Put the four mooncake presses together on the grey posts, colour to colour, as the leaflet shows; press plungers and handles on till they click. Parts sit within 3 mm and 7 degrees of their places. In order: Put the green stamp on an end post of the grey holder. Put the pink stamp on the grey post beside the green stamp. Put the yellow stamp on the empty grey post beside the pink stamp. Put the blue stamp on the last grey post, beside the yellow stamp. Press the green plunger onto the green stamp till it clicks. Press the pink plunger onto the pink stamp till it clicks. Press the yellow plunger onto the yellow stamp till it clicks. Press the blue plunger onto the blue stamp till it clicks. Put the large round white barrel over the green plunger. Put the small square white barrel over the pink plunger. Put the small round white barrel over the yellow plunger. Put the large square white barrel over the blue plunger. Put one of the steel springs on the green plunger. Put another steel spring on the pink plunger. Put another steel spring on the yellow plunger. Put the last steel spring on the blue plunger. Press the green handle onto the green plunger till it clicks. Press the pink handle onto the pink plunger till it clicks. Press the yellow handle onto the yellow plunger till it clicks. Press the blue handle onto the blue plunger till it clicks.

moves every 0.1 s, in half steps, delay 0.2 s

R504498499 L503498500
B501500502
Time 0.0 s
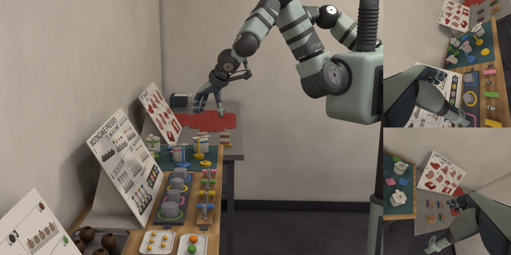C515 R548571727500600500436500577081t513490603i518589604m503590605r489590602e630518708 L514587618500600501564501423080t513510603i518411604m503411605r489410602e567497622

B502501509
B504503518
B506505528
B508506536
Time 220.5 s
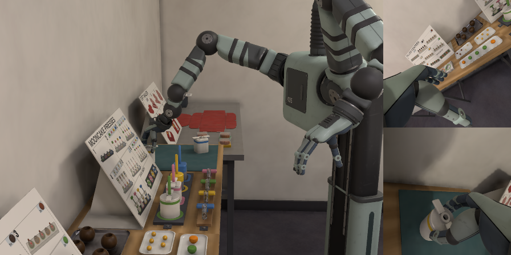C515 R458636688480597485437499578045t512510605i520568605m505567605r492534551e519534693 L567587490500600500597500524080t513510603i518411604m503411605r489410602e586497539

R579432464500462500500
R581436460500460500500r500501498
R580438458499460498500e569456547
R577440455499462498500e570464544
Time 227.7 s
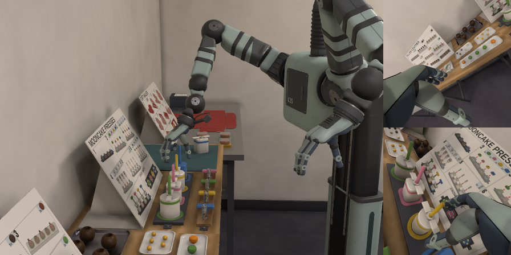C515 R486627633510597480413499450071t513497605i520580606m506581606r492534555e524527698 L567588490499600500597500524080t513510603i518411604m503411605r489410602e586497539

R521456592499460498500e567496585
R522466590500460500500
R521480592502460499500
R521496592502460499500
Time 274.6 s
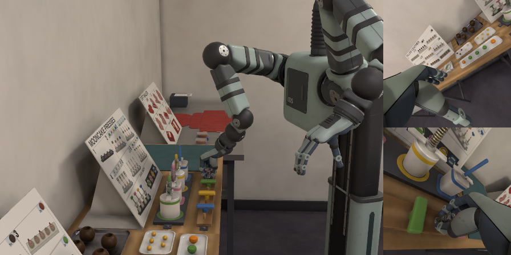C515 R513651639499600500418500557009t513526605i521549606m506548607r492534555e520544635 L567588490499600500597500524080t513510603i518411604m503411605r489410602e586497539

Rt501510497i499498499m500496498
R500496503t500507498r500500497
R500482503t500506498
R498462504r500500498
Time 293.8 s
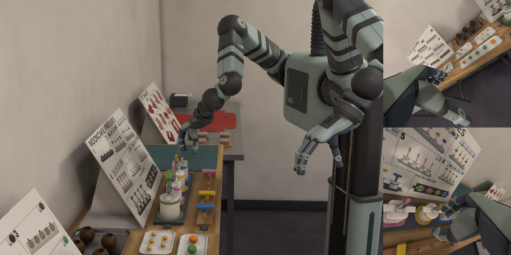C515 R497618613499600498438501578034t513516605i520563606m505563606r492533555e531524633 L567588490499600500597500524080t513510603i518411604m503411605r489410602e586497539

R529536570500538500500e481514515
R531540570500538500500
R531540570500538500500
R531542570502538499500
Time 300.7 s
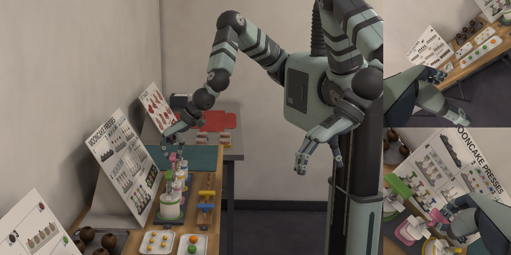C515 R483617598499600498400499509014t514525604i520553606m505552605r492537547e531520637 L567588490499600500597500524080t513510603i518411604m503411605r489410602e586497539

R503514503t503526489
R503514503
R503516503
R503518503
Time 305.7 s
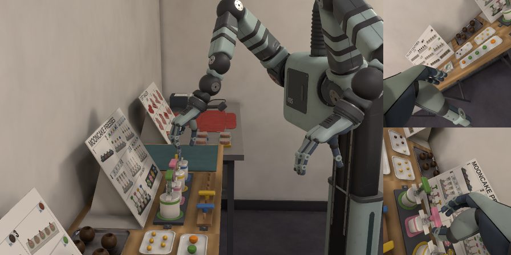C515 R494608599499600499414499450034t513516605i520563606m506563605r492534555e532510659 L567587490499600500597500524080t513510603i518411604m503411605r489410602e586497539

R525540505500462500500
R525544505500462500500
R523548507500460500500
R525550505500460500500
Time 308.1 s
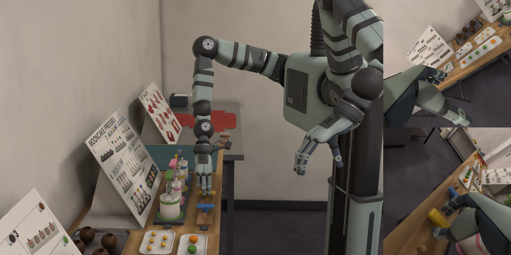C515 R509650602500600500492500400034t513516605i520563606m506563605r492534555e512542664 L567588490500600500597500524080t513510603i518411604m503411605r489410602e586497539

Rt499504500i500496500m500497500
Rt499505500i500494500m500495500
Rt500505500i500494500
Rt500505500i500494500m500495500
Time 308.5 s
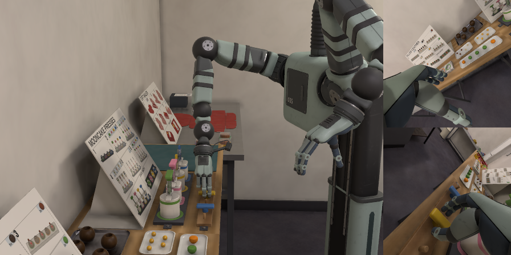C515 R509650602500600500492500400031t513518605i520561606m506562605r492534555e512542664 L567587490499600500597500524080t513510603i518411604m503411605r489410602e586497539

Rt500505500i500494500m500495500
Rt500504500i500494500m500495500
Rt500502500m500495500
Rt500499499i500499499m500495500
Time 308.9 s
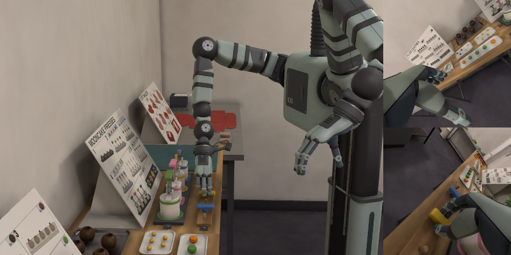C515 R509650602500600500492500400018t512523605i520553606m506555605r492534555e512542664 L567588490499600500597500524080t513510603i518411604m503411605r489410602e586497539

Rt501506498i499496498m500499499
Rt501514496i499494498m499497498r500500498
Rt502520495i498491498m499495497
Ri498490497m499493497r500500497
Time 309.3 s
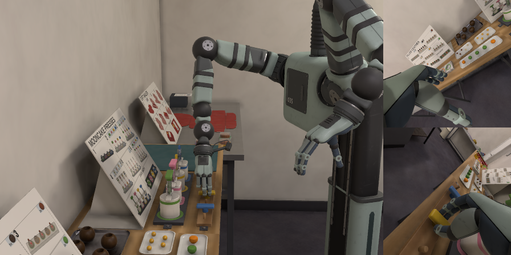C515 R509650602500600500492500400016t512524604i520552605m505553605r492534555e512542664 L567588490499600500597500524080t513510603i518411604m503411605r489410602e586497539

R503490503t502517495
R500474503500502500500r500500498
R498458504500506500500r500500498e508470516
R495450507500510500500r500500498
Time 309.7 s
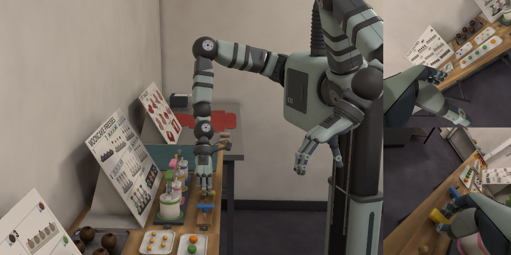C515 R509649602500600500492500400015t512525605i520552606m505553605r492534552e513540664 L567588490499600500597500524080t513510603i518411604m503411605r489410602e586497539

R493448511500518500500
R487452513498524501500r500500498
R484456515500530500500
R481458518500536500500
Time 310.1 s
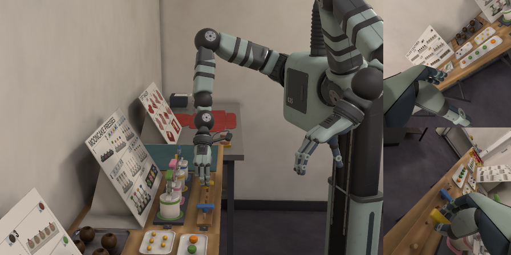C515 R507638603500600499480499402015t512525604i520552606m505553605r492534550e515532668 L567587490499600500597500524080t513510603i518411604m503411605r489410602e586497539

R481458521500538500500r500501499
R481460521500538500500
R482460520500536500500
R481462518500536500500r500501499
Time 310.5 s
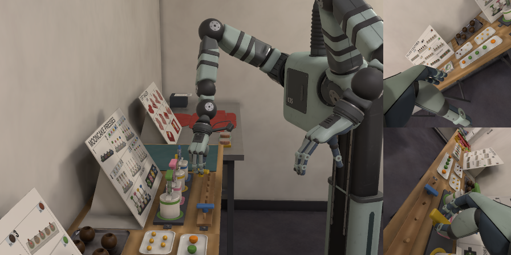C515 R504630607500600499458499409015t512525604i520552606m505553605r492535548e519524671 L567588490499600500597500524080t513510603i518411604m503411605r489410602e586497539

R481462518500538500500
R481464518501538502500
R482466520501536502500
R482468520500536500500
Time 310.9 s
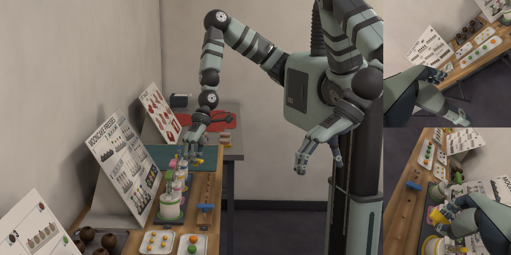C515 R499622610500600499435499424015t512525604i520552606m505553605r492536547e525517671 L567587490499600500597500524080t513510603i518411604m503411605r489410602e586497539

R480470519500538500500
R480472519500538500500
R481474518500538500500
R482474520500538500500e514484483
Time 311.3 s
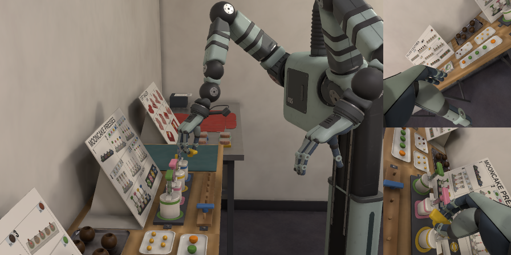C515 R495616613499600499418499443015t512525604i520552606m505553605r492536547e529511668 L567587490499600500597500524080t513510603i518411604m503411605r489410602e586497539

R481476521501538502500
R481480521500538500500
R481486518500536500500
R481488518500536500500
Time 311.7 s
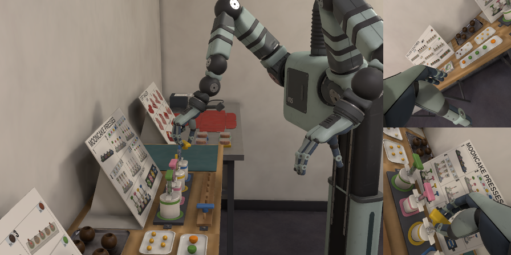C515 R491611617499600499405499468015t512525604i520552606m505553605r492536547e533508664 L567587490499600500597500524080t513510603i518411604m503411605r489410602e586497539

R484494518501534502500
R484500518500532500500
R487512516500528500500
R490522513500522500500
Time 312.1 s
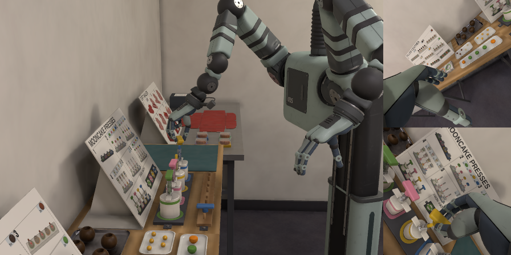C515 R487609620499600499400499492015t512525604i520552606m505553605r492536547e534507659 L567588490499600500597500524080t513510603i518411604m503411605r489410602e586497539

R492528509501516502500
R495530507501510502500
R501522504
R503510503t501516495
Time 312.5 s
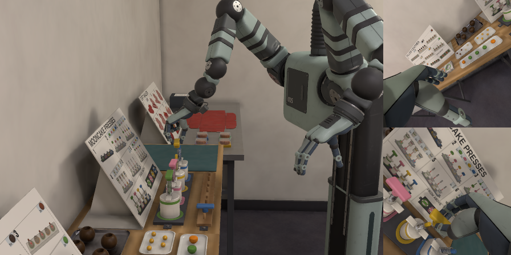C515 R485614622499600500400499507015t512525604i520552606m505553605r492536547e531511654 L567588490499600500597500524080t513510603i518411604m503411605r489410602e586497539

hold
hold
hold
R500500503497508500500t503523491i498486495m500489495
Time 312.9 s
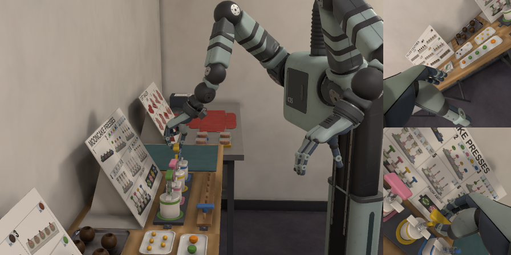C515 R485616622499600500400499508015t511525604i520552606m505553605r492536547e531512653 L567588490499600500597500524080t513510603i518411604m503411605r489410602e586497539

R498504501497514503500t503525490i498485495m500488495
R501506502498510501500t503526489i498484494m500487494
R503506500
R503508503t504526489
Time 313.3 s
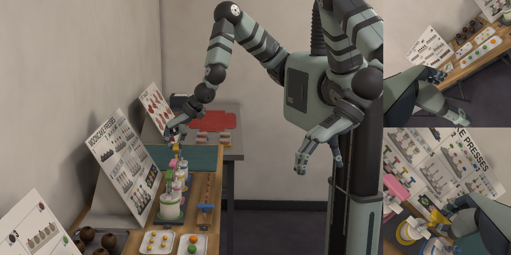C515 R484617622498600499401498514014t511525604i521551606m505553605r492536547e530513651 L567588490499600500597500524080t513510603i518411604m503411605r489410602e586497539

R501512504
R501516504t505527489
R503516503t506527489
R501516502
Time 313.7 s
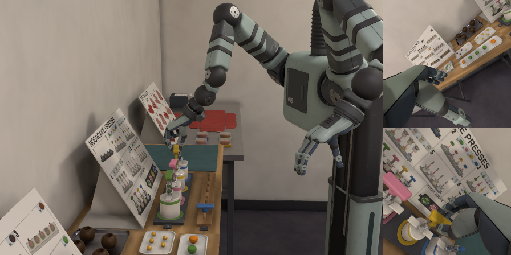C515 R484619622498600499401499515014t510525604i522550606m506553605r492536547e529515651 L567588490499600500597500524080t513510603i518411604m503411605r489410602e586497539

R501516502
R501516502
R503520503
R503526503
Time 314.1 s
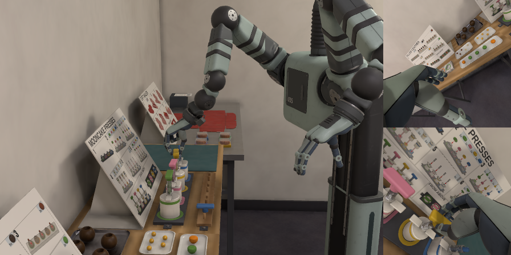C515 R484622622498600499401498515014t511525604i522550605m506553605r492536547e528517649 L567587490499600500597501524080t513510603i518411604m503411605r489410602e586497539

R503528503
R503526503
hold
R505512503
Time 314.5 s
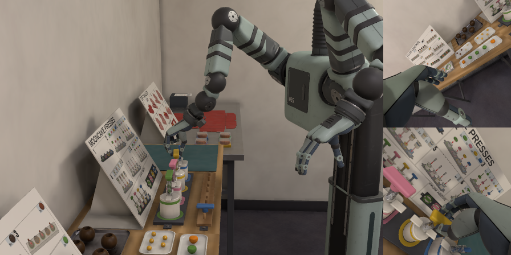C515 R484623622497600498401497515014t510524604i522549605m506552603r492536547e527518649 L568588490499600500597501524080t513510603i518411604m503411605r489410602e586497539

R505500503
R504490502
R504482502
R504482502
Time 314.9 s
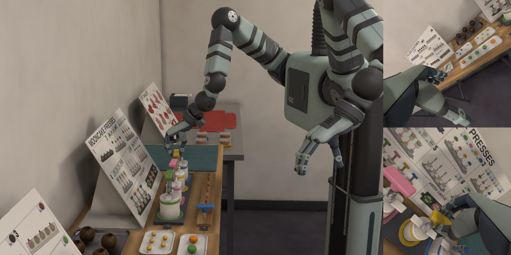C515 R484623622498600499401498515014t510524605i522549605m506552604r492536547e528517649 L567588490500600500597500524080t513510603i518411604m503411605r489410602e586497539

R505488503
hold
hold
hold
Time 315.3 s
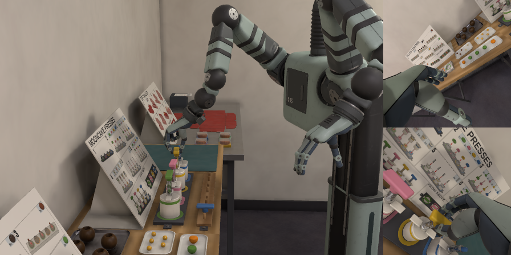C515 R485620622498600499401499514014t511524605i522549605m506552604r492536547e529515650 L567587490499600500597501524080t513510603i518411604m503411605r489410602e586497539

hold
hold
hold
R501506502t504525490i496488495m499490496
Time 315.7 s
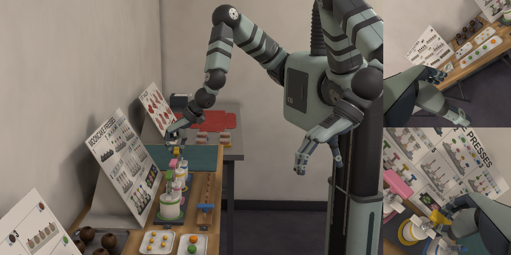C515 R484620622498600499401499514014t511524605i522549605m506552604r492536547e529515650 L567588490500600500597500524080t513510603i518411604m503411605r489410602e586497539

R498514501500502500500t504524491i496489496
R500512503500508500500t504522492i497490496m499491496
R500504503498514501500t503517495i498492497m499493497
R503500503500512500500t501506499i500497499m500498499
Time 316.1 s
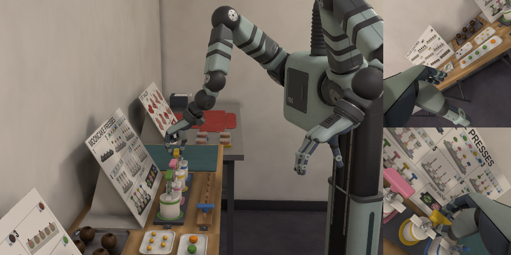C515 R484622622498600499401499517014t510524604i520550605m506552604r492536547e528517649 L567587490499600500597500524080t513510603i518411604m503411605r489410602e586497539

Rt500499500i501500500m501500500
Ri500501500m500501500
Ri500501500m500501500
Rt500500499i500501500m500501500
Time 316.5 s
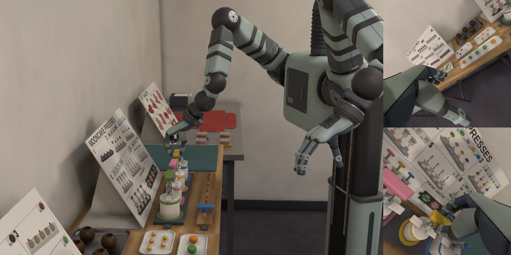C515 R484623622498600499402499522018t510522605i521551605m506553604r492536547e528517647 L567588490499600500597500524080t513510603i518411604m503411605r489410602e586497539

Rt500498500i500503500m500503500
Rt501494500i500508500m500507501r500499502
Rt502493500i499511500m500510501r500499504
R501498502i499509500r500498505
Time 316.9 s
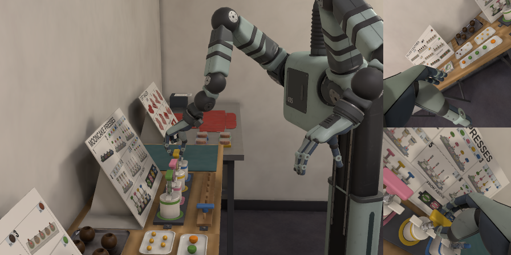C515 R484623622498600499402499522024t510519605i521555605m506557605r492535548e528517647 L567588490499600500597500524080t513510603i518411604m503411605r489410602e586497539

Rm499504500r500499505
Rt501499500m499500500r500500504
R503496503t501500500r500500503
R504482502498498501500
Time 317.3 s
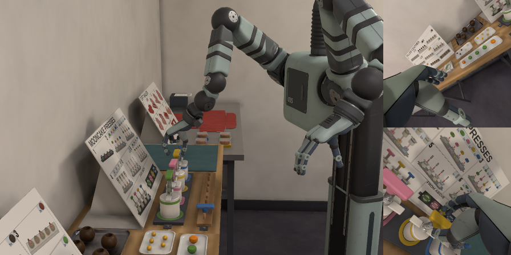C515 R484623622498600499402499522037t512514604i520564605m505564605r492534554e528517647 L567588490499600500597500524080t513510603i518411604m503411605r489410602e586497539

R506466501498496501500t500501500i500499500
R512452495500490500500t500502500m500499500
R519450492500484500500
R530458486500476500500t500501500
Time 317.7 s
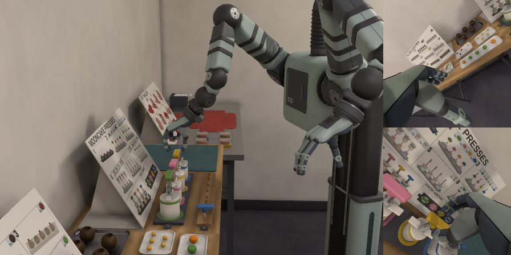C515 R485617622498600499402498519035t512515604i520563605m505563605r492534555e531513650 L567588490500600500597500524080t513510603i518411604m503411605r489410602e586497539

R536472481500470500500
R539486478500466500500
R542496476499464498500
R544504475499462498500e498498517
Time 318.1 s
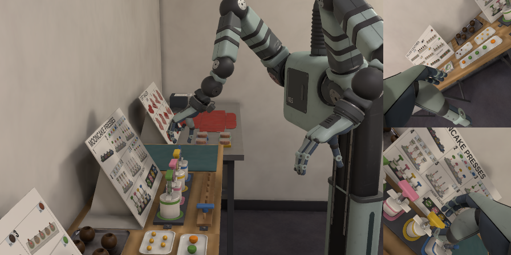C515 R492610617498600498400498498034t512516604i520563605m505563605r492534555e536507654 L567587490499600500597500524080t513510603i518411604m503411605r489410602e586497539

R545510476500460500500e493504514
R545516476500462500500e488508507
R544522475500462500500e485512504
R544524472500462500500
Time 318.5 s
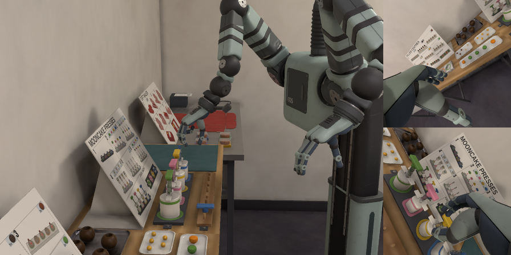C515 R501612612499600498404498471034t512516604i520563605m505563605r492534555e535507656 L567587490499600500597500524080t513510603i518411604m503411605r489410602e586497539

R544524472500462500500
R541526471500460500500
R538528471499460498500
R536528468499462498500
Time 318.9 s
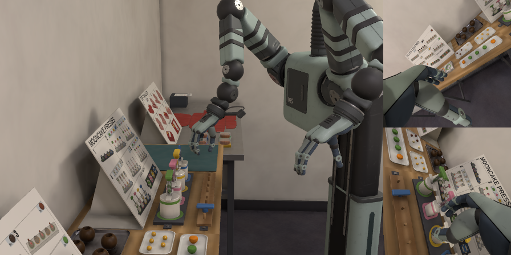C515 R509618605499600499416498446034t512516604i520563605m505563605r492534555e532510656 L567588490499600500597500524080t513510603i518411604m503411605r489410602e586497539

R532530463500462500500
R524532460500462500500
R516534456500462500500
R505534455500462500500
